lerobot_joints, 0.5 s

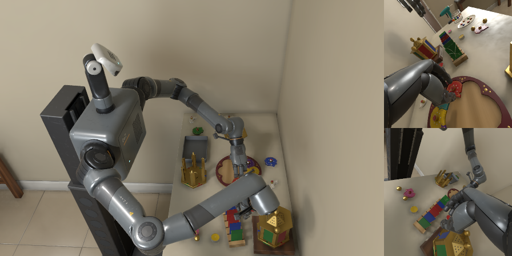R joints 61 52 -50 86 113 -89 -76, 562 -140 1005, 0 0 -100, -50 87 0, 21, tips 17 28 124, 25 66 125, 6 65 124, -13 40 66. L joints 19 58 -37 111 77 -53 -34, 507 176 846, 2 -3 -100, -37 93 -3, 23, tips 17 -26 124, 25 -66 125, 6 -66 125, -13 -40 66. Torso joints 697. Base. Camera 591 -847 2050, -19 72 -67, 98 20 -6
{"right_j1.pos": 61.3, "right_j2.pos": 51.9, "right_j3.pos": -49.9, "right_j4.pos": 85.5, "right_j5.pos": 113.3, "right_j6.pos": -89.3, "right_j7.pos": -76.2, "right_grip.pos": 22, "right_thumb_x.pos": 17.1, "right_thumb_y.pos": 27.9, "right_thumb_z.pos": 123.8, "right_index_x.pos": 25.2, "right_index_y.pos": 65.9, "right_index_z.pos": 124.5, "right_middle_x.pos": 5.6, "right_middle_y.pos": 65.0, "right_middle_z.pos": 124.2, "right_ring_x.pos": -13.1, "right_ring_y.pos": 40.2, "right_ring_z.pos": 66.4, "left_j1.pos": 18.9, "left_j2.pos": 57.7, "left_j3.pos": -36.8, "left_j4.pos": 110.5, "left_j5.pos": 76.9, "left_j6.pos": -52.8, "left_j7.pos": -33.7, "left_grip.pos": 24, "left_thumb_x.pos": 16.6, "left_thumb_y.pos": -25.8, "left_thumb_z.pos": 123.9, "left_index_x.pos": 25.2, "left_index_y.pos": -65.9, "left_index_z.pos": 124.8, "left_middle_x.pos": 5.6, "left_middle_y.pos": -65.6, "left_middle_z.pos": 124.5, "left_ring_x.pos": -13.1, "left_ring_y.pos": -40.1, "left_ring_z.pos": 66.4, "t1.pos": 697.5, "forward.pos": 0.0, "left.pos": 0.0, "turn_left.pos": 0.0}

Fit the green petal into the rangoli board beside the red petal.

{"right_j1.pos": 61.3, "right_j2.pos": 51.9, "right_j3.pos": -49.9, "right_j4.pos": 85.5, "right_j5.pos": 113.3, "right_j6.pos": -89.3, "right_j7.pos": -76.2, "right_grip.pos": 22, "right_thumb_x.pos": 16.9, "right_thumb_y.pos": 27.4, "right_thumb_z.pos": 123.5, "right_index_x.pos": 25.3, "right_index_y.pos": 65.8, "right_index_z.pos": 124.5, "right_middle_x.pos": 5.6, "right_middle_y.pos": 64.9, "right_middle_z.pos": 124.2, "right_ring_x.pos": -13.3, "right_ring_y.pos": 40.2, "right_ring_z.pos": 66.5, "left_j1.pos": 8.1, "left_j2.pos": 72.4, "left_j3.pos": -25.5, "left_j4.pos": 111.9, "left_j5.pos": 103.6, "left_j6.pos": -65.7, "left_j7.pos": -72.5, "left_grip.pos": 23, "left_thumb_x.pos": 16.4, "left_thumb_y.pos": -28.0, "left_thumb_z.pos": 123.2, "left_index_x.pos": 25.1, "left_index_y.pos": -65.9, "left_index_z.pos": 124.8, "left_middle_x.pos": 5.6, "left_middle_y.pos": -65.7, "left_middle_z.pos": 123.8, "left_ring_x.pos": -13.3, "left_ring_y.pos": -39.9, "left_ring_z.pos": 66.2, "t1.pos": 697.5, "forward.pos": 0.0, "left.pos": 0.0, "turn_left.pos": 0.0}
